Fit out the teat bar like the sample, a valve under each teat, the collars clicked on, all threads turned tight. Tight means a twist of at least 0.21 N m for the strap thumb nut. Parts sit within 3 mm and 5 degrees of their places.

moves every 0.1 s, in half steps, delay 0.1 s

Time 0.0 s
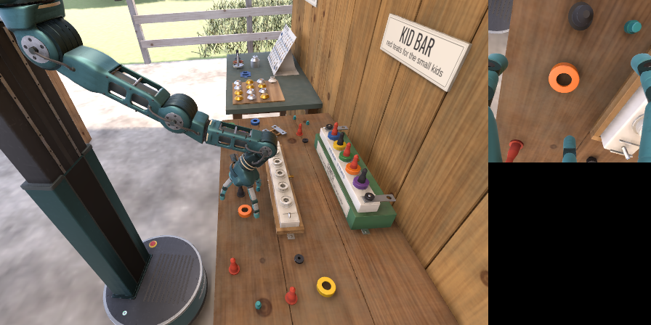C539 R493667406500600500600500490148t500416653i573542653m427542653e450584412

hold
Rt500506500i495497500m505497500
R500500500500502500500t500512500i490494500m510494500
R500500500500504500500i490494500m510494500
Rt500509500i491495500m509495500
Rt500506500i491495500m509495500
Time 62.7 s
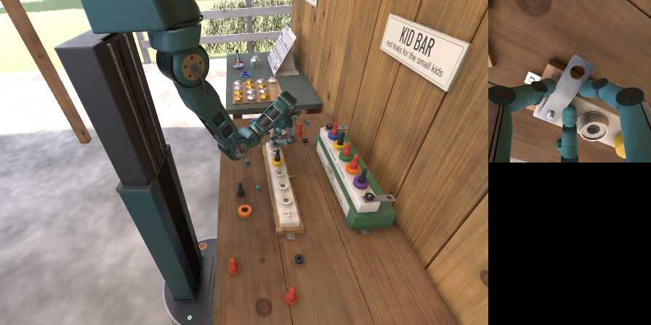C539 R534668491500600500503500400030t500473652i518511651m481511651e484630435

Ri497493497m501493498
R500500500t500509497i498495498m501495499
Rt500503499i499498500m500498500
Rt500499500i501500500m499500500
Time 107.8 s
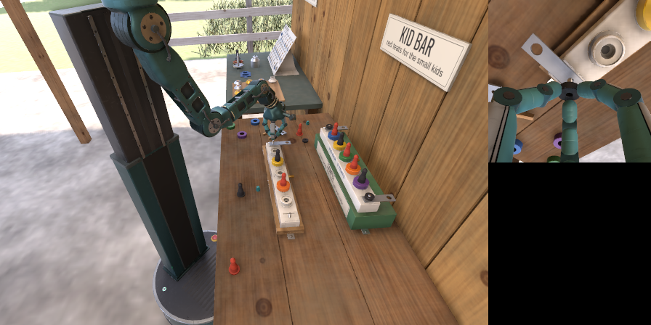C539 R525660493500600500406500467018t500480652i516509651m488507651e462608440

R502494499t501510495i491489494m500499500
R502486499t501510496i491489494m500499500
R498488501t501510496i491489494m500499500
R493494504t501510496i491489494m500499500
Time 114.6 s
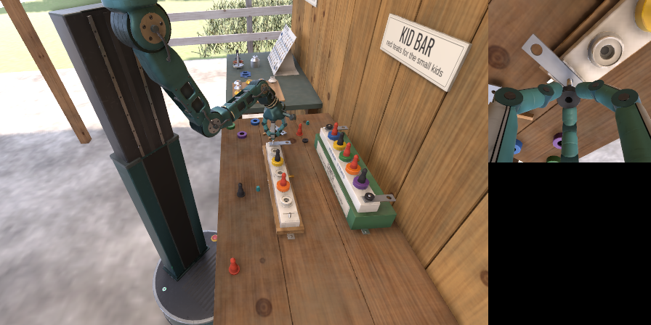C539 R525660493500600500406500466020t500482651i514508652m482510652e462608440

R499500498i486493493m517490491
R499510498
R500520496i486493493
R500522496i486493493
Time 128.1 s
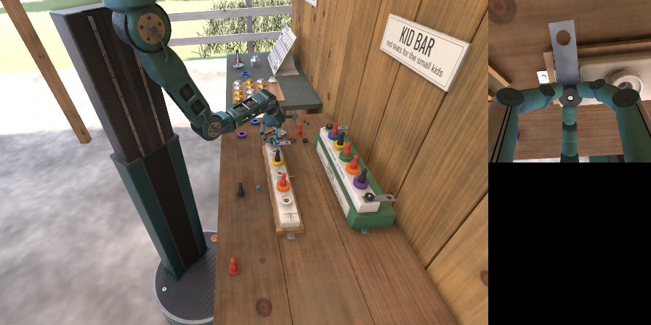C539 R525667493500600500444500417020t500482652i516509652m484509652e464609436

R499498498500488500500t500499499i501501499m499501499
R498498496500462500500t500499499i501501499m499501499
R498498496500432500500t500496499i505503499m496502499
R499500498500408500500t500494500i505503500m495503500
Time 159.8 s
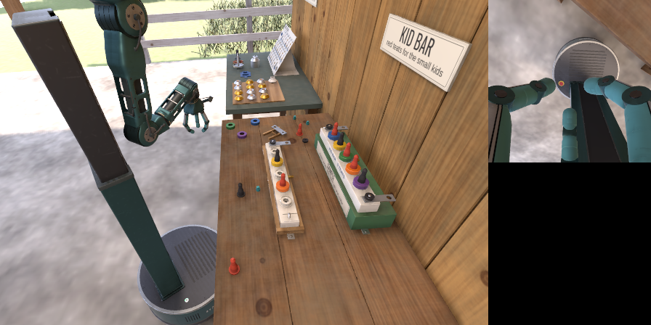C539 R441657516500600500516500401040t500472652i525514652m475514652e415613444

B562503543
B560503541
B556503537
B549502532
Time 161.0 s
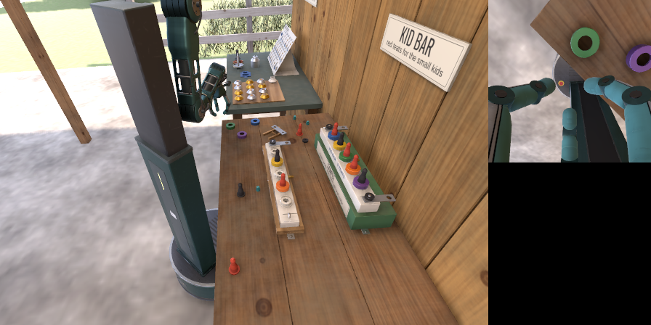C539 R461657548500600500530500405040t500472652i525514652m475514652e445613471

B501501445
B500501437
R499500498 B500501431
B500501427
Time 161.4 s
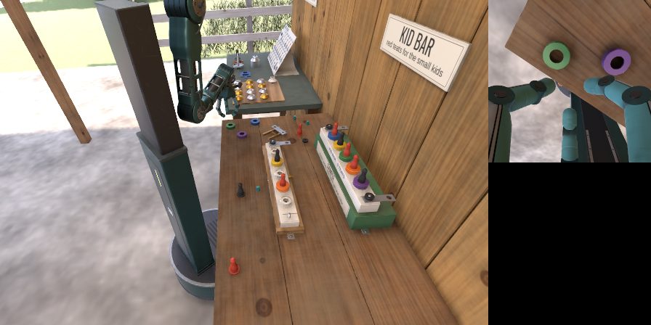C539 R475657543500600500513500401040t500472652i525514652m475514652e444613470

R499500498500502500500 B500501424
B500501424
B500501426
B500501429
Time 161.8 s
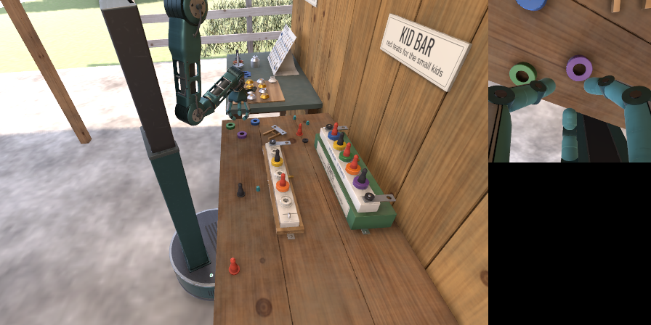C539 R490657532500600500489500401040t500472652i525514652m475514652e443613468

B500501435
B500501443
B501501451
R501500502 B501501461
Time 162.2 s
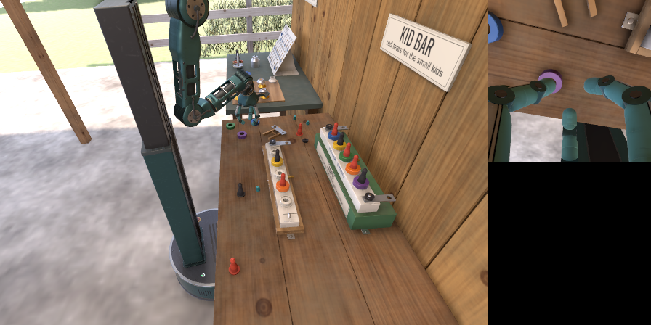C539 R500657521500600500470500405040t500472652i525514652m475514652e442613467

B500501472
R501500502 B500501484
R498500501500498500500
hold
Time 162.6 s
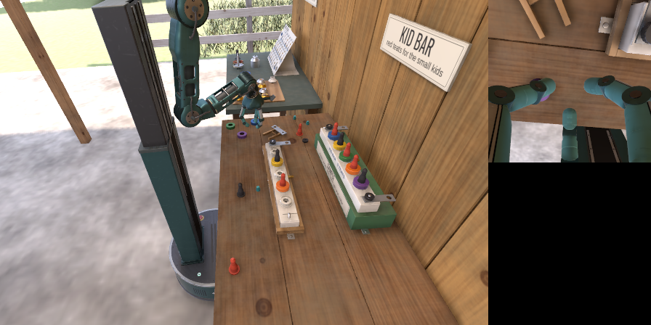C539 R504657516500600500463500407040t500472652i525514652m475514652e442613467

hold
hold
R509500509t500503500i497498500m503498500 B500500500
R521500521500502500500t500510497i487493495m513493495
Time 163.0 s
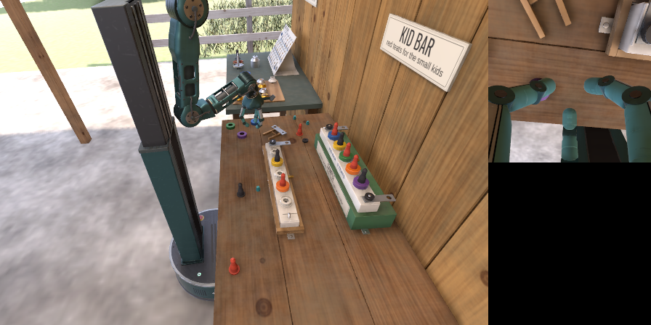C539 R504658516500600500464500407040t500472652i525514652m475514652e443613467

R539500539500506500500t500501500i498499500m502499500
R556500555500508500500t500508497i490494496m510494496
R570500566500508500500t500497501i504502502m496502502
R576500572500508500500
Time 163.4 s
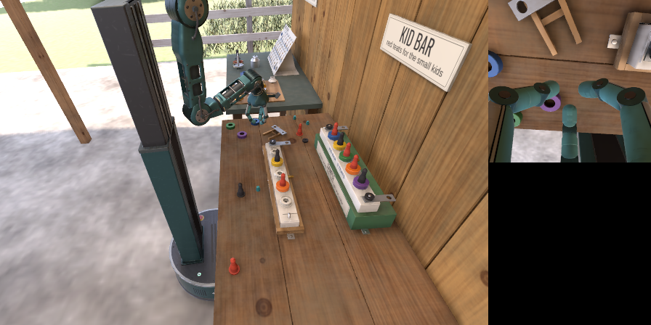C539 R514658526500600500460500408023t500479651i517510650m483510650e456615475

R577500575502508499500t500496502
R577498574502510499500
R577498574501510497500
R577498574499508498500
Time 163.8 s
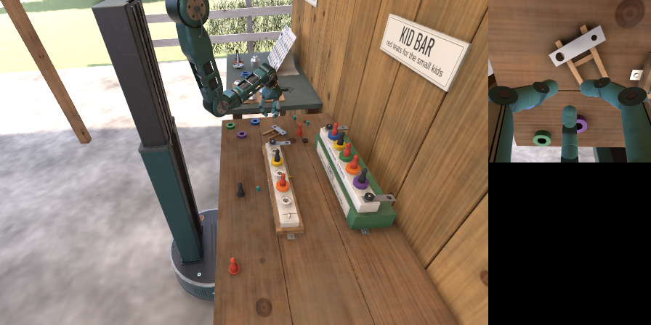C539 R531658542499600500454500411031t500476652i521512652m479512652e474612489

R577500574500508500500
R577500574502510499500
R576506572502510499500
R571514567501508497500
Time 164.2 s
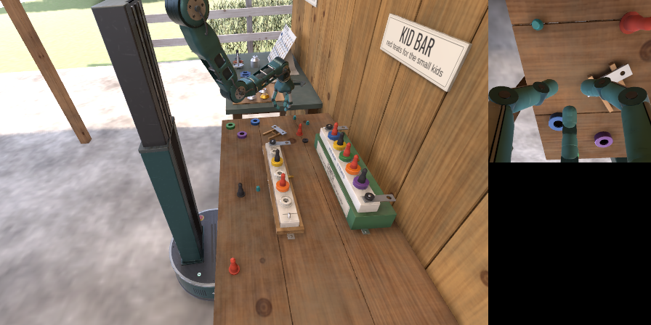C539 R548658559499600499448499415032t500476652i521512652m479512652e490602504

R556532555501506497500
R540548540502506499500
R522546522
R510534506
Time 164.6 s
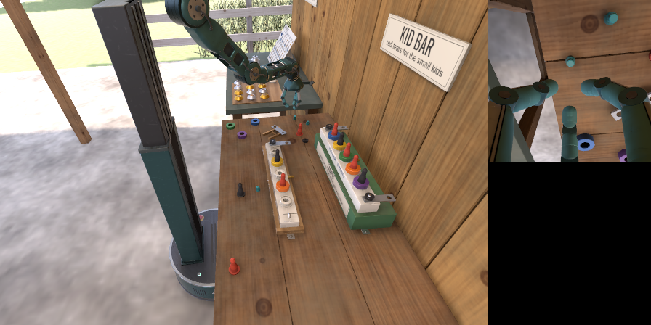C539 R559665570499600499444499417032t500476652i521512652m479512652e502589515

R502520499
R499508498
hold
hold
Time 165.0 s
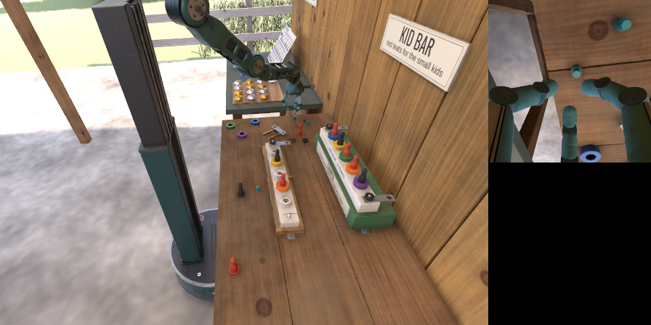C539 R560669570500600500444500417032t500476652i521512652m479512652e503588515

hold
hold
hold
R502502499
hold
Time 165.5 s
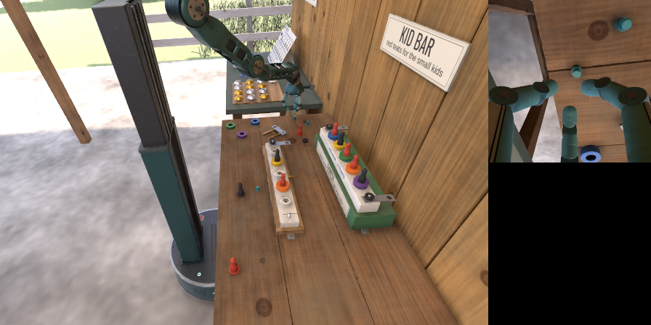C539 R560669570500600500444500417032t500476652i521512652m479512652e503588516

hold
hold
R500498500
Re494512496
Re492524493
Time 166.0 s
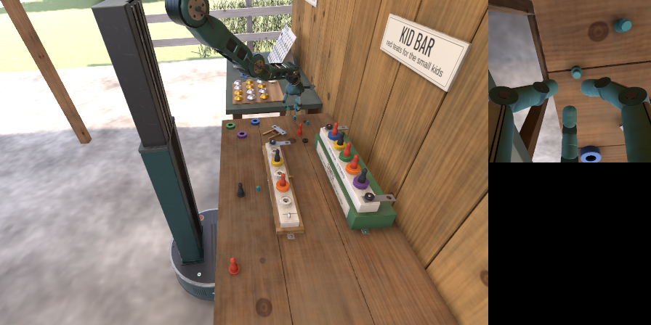C539 R560669570500600500444500417032t500476652i521512652m479512652e503589515

Re489534492
R500498500e489538492
Re490542494
R500498500e492544493
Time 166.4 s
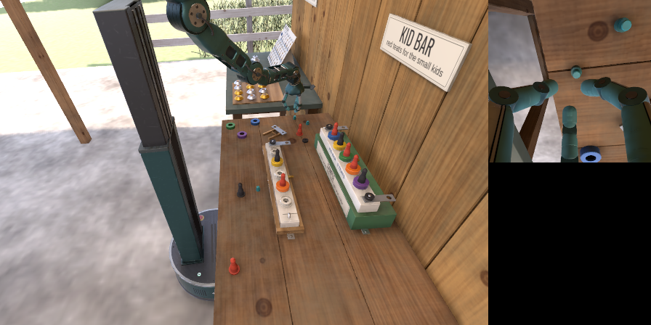C539 R560669570500600500444500417032t500476652i521512652m479512652e501597514

Re493546495
Re496544496
Re496542497
R500500500e497538499
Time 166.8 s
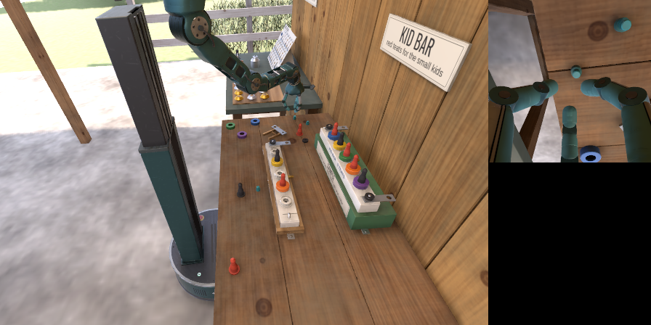C539 R560669570500600500444500417032t500476652i521512652m479512652e500607513

Re500534500
Re500528500
Re500522500
R500500500
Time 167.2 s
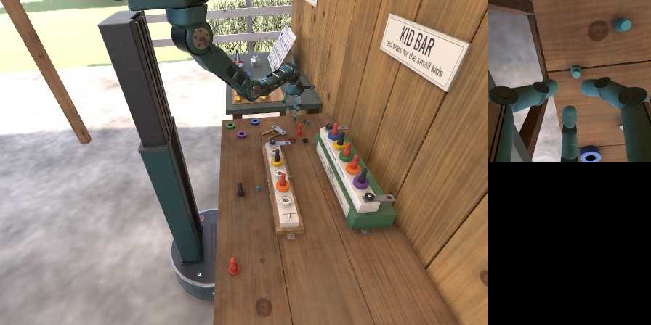C539 R560669570500600500444500417032t500476652i521512652m479512652e500614513

hold
hold
R500502500
hold
hold
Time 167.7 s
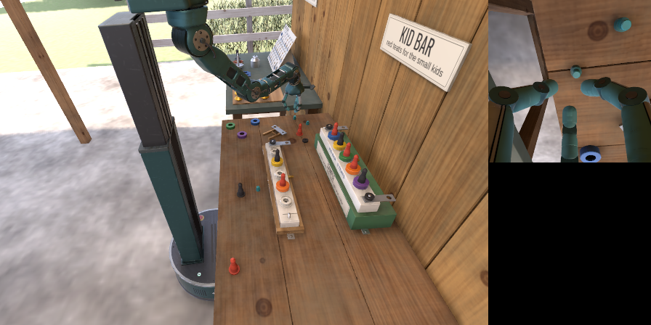C539 R560669570500600500444500417032t500476652i521512652m479512652e500614513

R506504495t500503500i498499500m502499500
R512510488t500505500i497498500m503498500
R513522485
R510532488t500505500i497498500m504498500
R506534495500502500500t500504500i497498500m504498500
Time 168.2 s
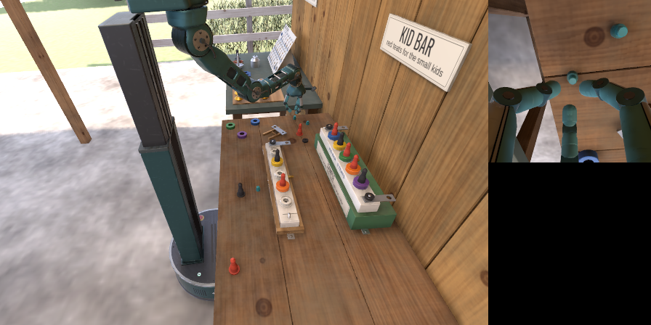C539 R562673568500600500444500417025t500480652i518511652m482511652e501613512

R502532499t500504500i497498500
R500524500t500505500i496498500m504498500
R500516500m504498500
R500506500500498500500t500505500i496498500m504498500
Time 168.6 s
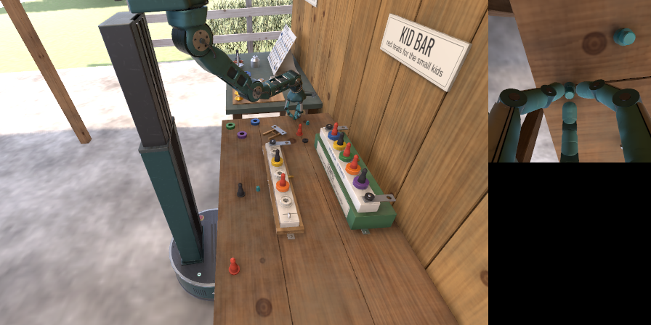C539 R562679568500600500443500418015t500485652i515509652m486508652e502613512

Rt500505500i496498500m504498500
Ri496498500m504498500
R500498500502502499500t500501500i499500500m501500500
R499486498t500504497i494497496m506497496
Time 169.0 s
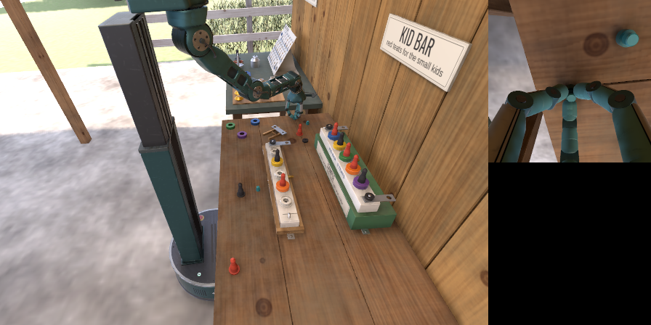C539 R562679568500600500444500417009t500489653i512507653m488507653e501613512

R499468498t500508495i489494493m511494493
R499440494t500511494i486492492m514492492
R495418485498502501500t500510495i487493493
R489412465498508501500m512493493
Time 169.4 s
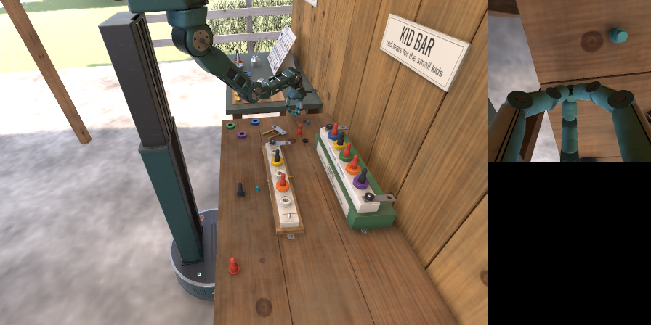C539 R562669567500600501443501418006t500490652i511507652m490506652e500615510

R484414445498510501500
R480420432500512500500
R480428423500514500500
R477444413499516503500
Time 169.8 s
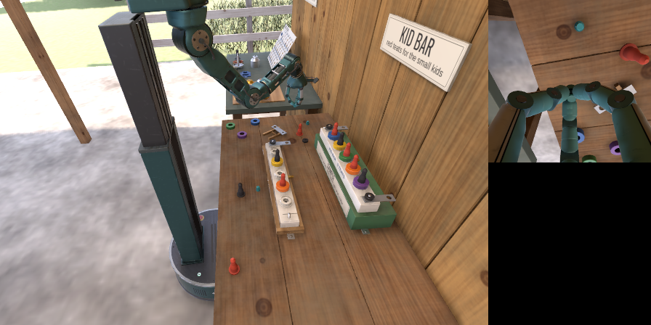C539 R558651554501600501436501423006t500491652i512507652m490506652e497620504

R474460406497518504500
R472478402498518501500
R473494400498518501500
R471500396499518503500
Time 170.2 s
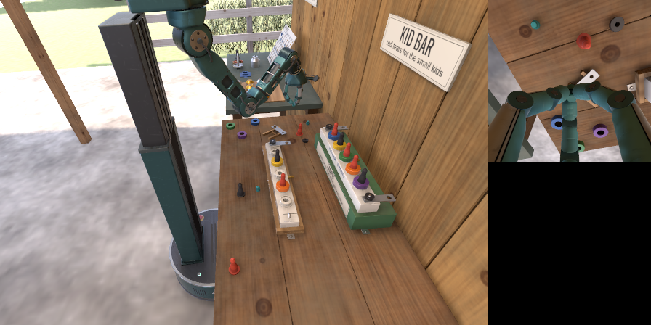C539 R553643534501600501427501432006t500491652i512507652m490506652e492626494

R470502394499520503500
R471502396498520501500
R472502398498518501500
R472502398498518501500
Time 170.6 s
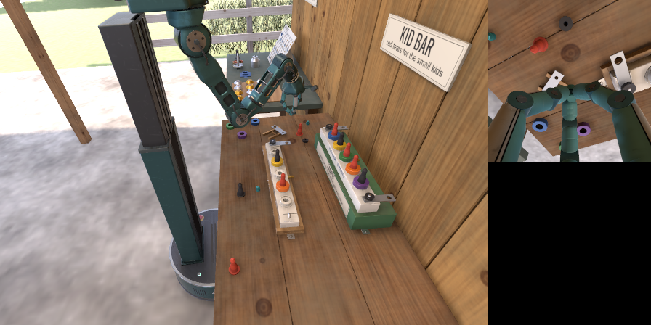C539 R547643511501600501418501443006t500491652i512507652m490506652e484631484

R472500398498518501500
R472500398498520501500
R472500398498520501500
R472502398498518501500
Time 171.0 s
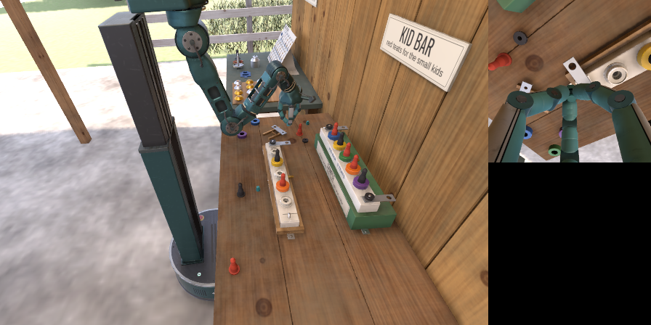C539 R540643488501600501410501456006t500491652i512507652m490506652e477633476

R471502401498518501500
R472500398498518501500
R472500398498518501500
R472502398498518501500
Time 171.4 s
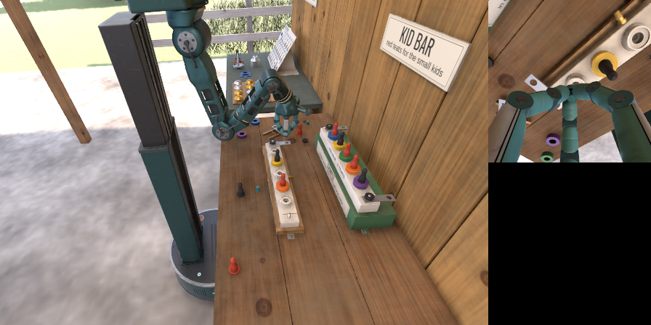C539 R534643466501600501405501469006t500491652i512507652m490506652e473634470

R473506400498518501500
R474524412498516501500
R481542429498514501500t500508495i487493492m513494492
R487560455498510501500
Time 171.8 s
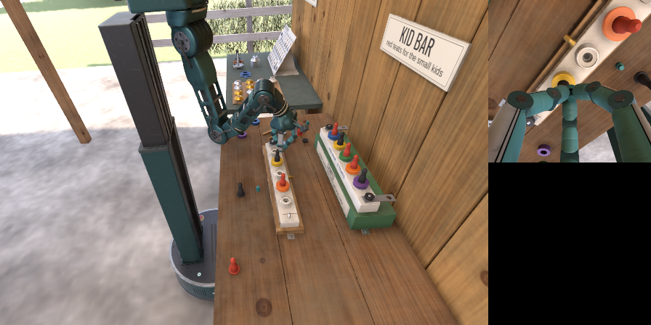C539 R528647445500600500402500482006t500491652i512507652m490506652e469635467

R494568479
R496556493t500508496m513494493
R499536498
R500516500m513494493
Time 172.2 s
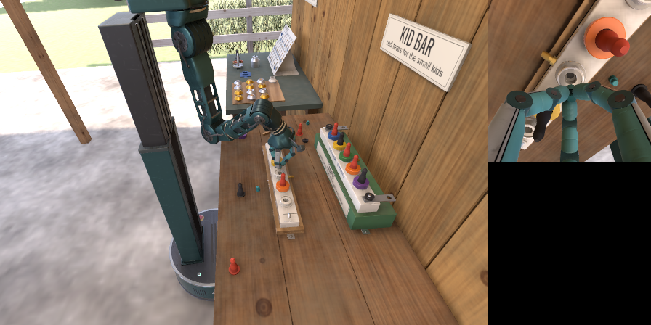C539 R527659440500600500401500485006t500490651i511507652m490506652e463636470

Rm513494493
R500500500m513494493
Rm513494493
R501502502m513494493
